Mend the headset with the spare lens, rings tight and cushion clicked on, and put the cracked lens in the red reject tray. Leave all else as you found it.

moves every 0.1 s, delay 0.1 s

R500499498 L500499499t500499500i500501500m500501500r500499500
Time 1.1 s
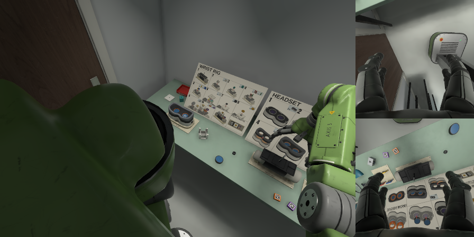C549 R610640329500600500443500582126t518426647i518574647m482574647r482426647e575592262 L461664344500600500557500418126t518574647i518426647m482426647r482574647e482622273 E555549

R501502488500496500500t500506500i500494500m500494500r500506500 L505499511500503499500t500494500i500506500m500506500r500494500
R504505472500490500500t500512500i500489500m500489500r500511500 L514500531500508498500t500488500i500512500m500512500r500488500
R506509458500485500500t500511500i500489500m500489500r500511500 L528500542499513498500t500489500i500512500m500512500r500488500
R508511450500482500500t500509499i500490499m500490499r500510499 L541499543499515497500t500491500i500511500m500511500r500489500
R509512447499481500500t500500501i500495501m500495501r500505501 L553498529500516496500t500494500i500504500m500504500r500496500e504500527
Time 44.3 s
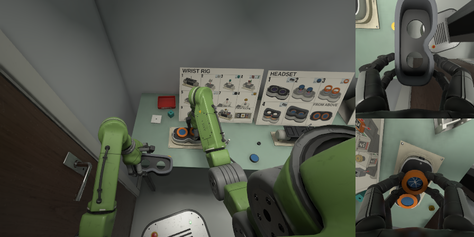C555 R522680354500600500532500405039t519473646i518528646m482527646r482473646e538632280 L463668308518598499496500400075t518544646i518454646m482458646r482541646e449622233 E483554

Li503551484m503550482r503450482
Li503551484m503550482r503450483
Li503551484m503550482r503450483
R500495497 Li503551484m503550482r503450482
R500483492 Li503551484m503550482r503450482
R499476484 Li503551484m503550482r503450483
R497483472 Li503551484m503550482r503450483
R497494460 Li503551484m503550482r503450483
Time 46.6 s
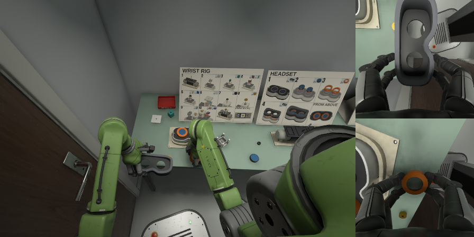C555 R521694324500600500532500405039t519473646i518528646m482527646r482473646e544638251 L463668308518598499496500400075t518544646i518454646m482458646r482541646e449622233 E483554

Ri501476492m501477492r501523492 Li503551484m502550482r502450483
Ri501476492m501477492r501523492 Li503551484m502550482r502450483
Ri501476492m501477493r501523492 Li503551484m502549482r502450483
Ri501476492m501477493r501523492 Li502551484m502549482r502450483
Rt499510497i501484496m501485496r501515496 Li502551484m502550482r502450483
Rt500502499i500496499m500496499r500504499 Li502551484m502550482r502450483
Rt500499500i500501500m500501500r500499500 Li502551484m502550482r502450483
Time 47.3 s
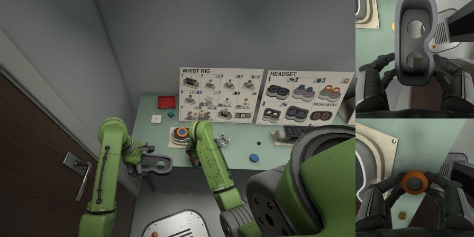C555 R521694324500600500532500405039t519473646i518528646m482527646r482473646e544638251 L463668308518598499496500400075t518544646i518454646m482458646r482541646e449622233 E483554

Rt500499500i500501500m500501500r500499500 Li502551484m502549482r502450483
Rt500499500i500501500m500502500r500499500 Li502551484m502549482r502450483
Rt500498500i500502500m500502500r500498500 Li502551484m502550482r502450483
Rt500497500i500502500m500503500r500497500 Li502551484m502550482r502450483
Ri500502500m500502500 Li502551484m502550482r502450483
R500496500t500499500i500501500m500501500r500497500 Li502551484m502549482r502450483
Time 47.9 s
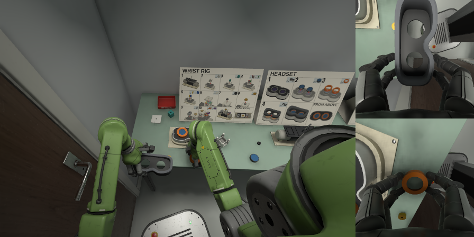C555 R521694324500600500532500405047t519468646i518532646m482531646r482470646e544638251 L463668308518598499496500400075t518544646i518454646m482458646r482541646e449622233 E483554

R500486500 Li502551484m502549482r502450483
R501480501m500501500 Li502551484m502549482r502450483
R500487500 Li502551484m502550482r502450483
R500496499t500499500 Li502551484m502550482r502450483
Li502551484m502550482r502450483
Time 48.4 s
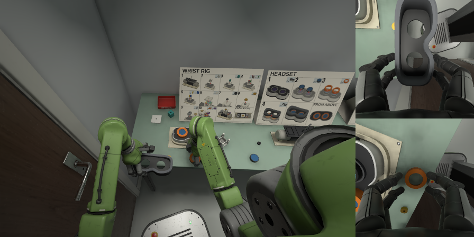C555 R521688325500600500532500405048t519468646i518532646m482532646r482468646e544636252 L463668308518598499496500400075t518544646i518454646m482458646r482541646e449622233 E483554

Li502551484m502549482r502450483
R500495499t500503500i500496500m500497500r500503500 Li502551484m502549482r502450483
R500481499t500504500m500496500r500504500 Li502551484m502549482r502450483
R500469503500502500500i500496500 Li502551484m502550482r502450483
R499466514500506500500t500502500i500496500m500496500r500504500 Li502551484m502550482r502450483
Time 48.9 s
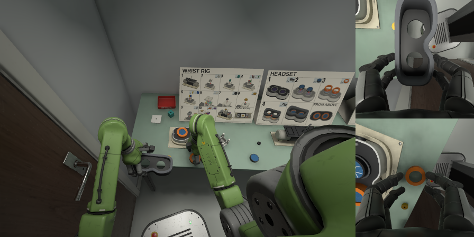C555 R521681325500600500530500405043t519470646i518529646m482529646r482471646e544634253 L463668308518598499496500400075t518544646i518454646m482458646r482541646e449622233 E483554

R499470528500512500500t500500501i500499500m500500501r500500501 Lt500468493i502551484m502549482r502450483
R500483540500520500500t500503499i500495499m500495499r500505499 Li502551484m502549482r502450483
R501494547500526500500t500501500i500501500m500501500r500499500 Li502551484m502549482r502450483
R502500545500528500500m500500501r500501500 Li502551484m502549482r502450483
R503503537501525500500m500502501r500498501 Li502551484m502549482r502450483
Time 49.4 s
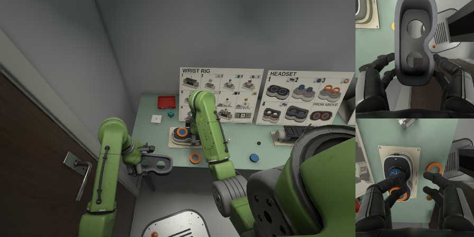C555 R521673344500600499498499400038t519472646i518526646m482527646r482473646e540631269 L463668308518598500496500400075t518544646i518454646m482458646r482541646e449622233 E483554

R502510524501517500500 Li502551484m502549482r502450483
R501514512501509500500 Li502551484m502549482r502450483
R500510504 Li502551484m502549482r502450483
R500504501 Li502551484m502549482r502450483
R500501500 Li502551484m502549482r502450483
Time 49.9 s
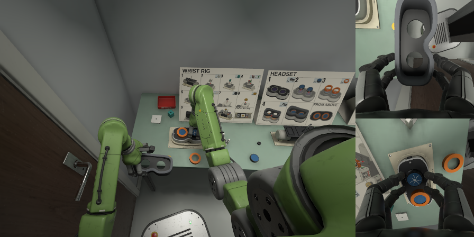C555 R522678353500600500476500403040t519472646i518528646m482528647r482472647e538633280 L463668308518598500496500400075t519544646i518454646m482458646r482541646e449622233 E483554

Li502551484m502549482r502450483
Li502551484m502549482r502450483
Li502551484m502549482r502450483
Li502551484m502549482r502450483
Li502551484m502549482r502450483
R500500499 Li502551484m502549482r502450483
R500503498 Li502551484m502549482r502450483
R500506498 Li502551484m502549482r502450483
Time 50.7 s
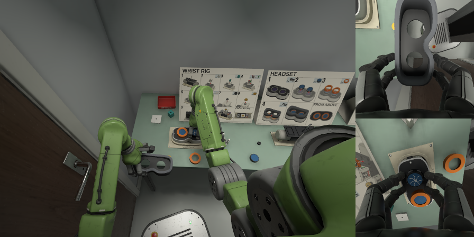C555 R522678354500600500476500403040t519472646i518528646m482528647r482472647e538633280 L463668308518598500496500400075t519544646i518454646m482458646r482541646e449622233 E483554

R501507498 Li502551484m502549482r502450483
R501506499 Li502551484m502549482r502450483
Li502551484m502549482r502450483
Li502551484m502549482r502450483
Li502551484m502549482r502450483
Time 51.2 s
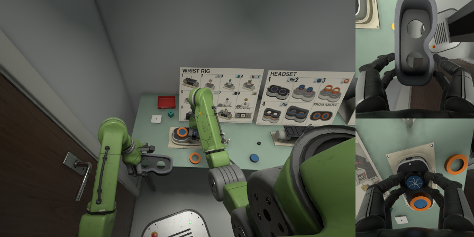C555 R522681353500600500476500403040t519472646i518528646m482528647r482472647e538634279 L463668308518598499496500400075t519544646i518454646m482458646r482541646e449622233 E483554

R500500498 Li502551484m502549482r502450483
Rt500503500i500497500m500495499r500505499 Li502551484m502549482r502450483
Rt500509500i500491500m500490499r500510499 Li502551484m502549482r502450483
Rt500511500i500489500m500488500r500513500 Li502551484m502549482r502450483
Rt500511500i500489500m500489500r500512500 Li502551484m502549482r502450483
Rt500501499i500498499m500498499r500503499 Li502551484m502549482r502450483
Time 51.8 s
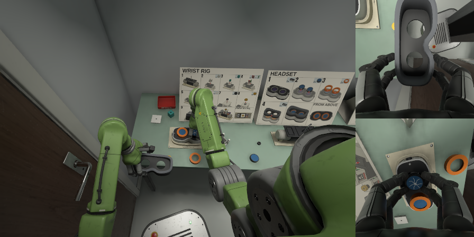C555 R522681353500600500476500403024t519480647i518520647m482520647r482479647e538634279 L463668308518598499496500400075t519544646i518454646m482458646r482541646e449622233 E483554

Rt500504497i500491496m500491495r500509495 Li502551484m502549482r502450483
Rt499508495i500484493m500484492r500516492 Li502551484m502549482r502450483
Rt499507497i500488495m500488495r500513494 Li502551484m502549482r502450483
Rt499505499i500490497m500490497r500512496 Li502551484m502549482r502450483
Li502551484m502549482r502450483
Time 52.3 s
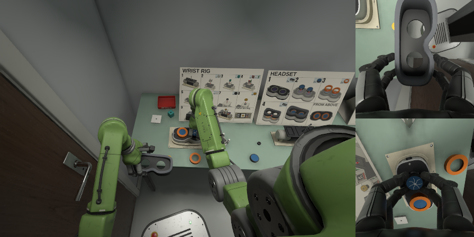C555 R522682353500600500476500403023t519481645i518520646m482519646r482479646e538634279 L463668308518598499496500400075t519544646i518454646m482458646r482541646e449622233 E483554

Li502551484m502549482r502450483
Rt500505498 Li502551484m502549482r502450483
Li502551484m502549482r502450483
R500499500500498500500 Li502551484m502549482r502450483
R500498500500491500500 Li502551484m502549482r502450483
R500498499500484500500 Li502551484m502549482r502450483
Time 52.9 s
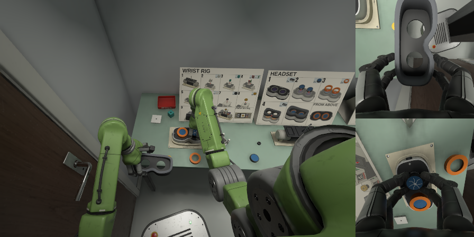C555 R522682353500600500479500402023t519481645i518520646m482519646r482479646e538634280 L463668308518598499496500400075t519544646i518454646m482458646r482541646e449622233 E483554

R501497499500481500500t499506498i500488495m500489495r500512495 Li502551484m502549482r502450483
R501497499500482500500t499507498i500487495m500488496r500514495 Li502551484m502549482r502450483
R500498499501484500500t499508497i500488495m500487495r500513495 Li502551484m502549482r502450483
R499497499501487500500t499509497m500486495r500514495 Li502551484m502549482r502450483
R500496499500491500500 Li502551484m502549482r502450483
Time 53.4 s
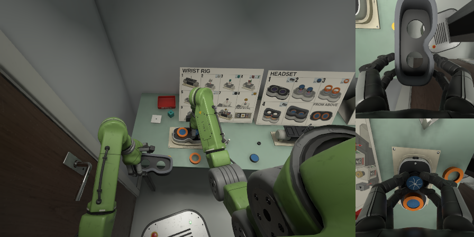C555 R522681353500600500508500400020t519482645i518518645m482518645r482482645e538633279 L463668308518598499496500400075t519544646i518454646m482458646r482541646e449622233 E483554

R500497498500495500500 Li502551484m502549482r502450483
R500498499500498500500 Li502551484m502549482r502450483
Li502551484m502549482r502450483
Li502551484m502549482r502450483
Li502551484m502549482r502450483
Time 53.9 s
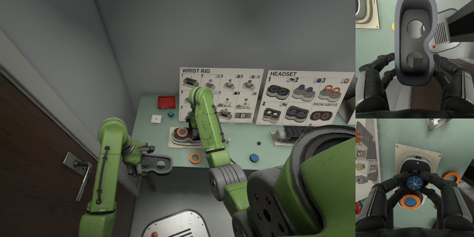C555 R522680353500600500518500402020t519482645i518518645m482518645r482482645e538632279 L463668308518598499496500400075t519544646i518454646m482458646r482541646e449622233 E483554

R498495498 Li502551484m502549482r502450483
R491484497 Li502551484m502549482r502450483
R484477497500504500500 Li502551484m502549482r502450483
R481482498500516500500 Li502551484m502549482r502450483
R480491499500527500500 Li502551483m502549481r502450482
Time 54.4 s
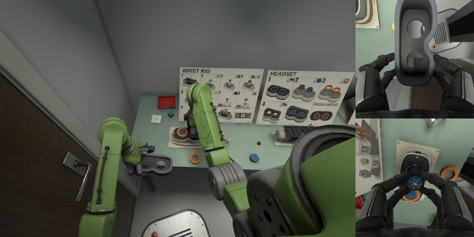C555 R519674353500600500515500401020t519482645i518518645m482518645r482482645e537630280 L463668308518598499496500400075t519544646i518454646m482458646r482541646e449622233 E483554

R477496500500531500500 Li502551483m502549481r502450482
R475497500500532500500 Li502551484m502549482r502450483
R473498500500532500500 Li502551484m502549482r502449482
R472499501500532501500 Li502551484m502549482r502449482
R473499505500532501500 Li502551484m502549482r502449482
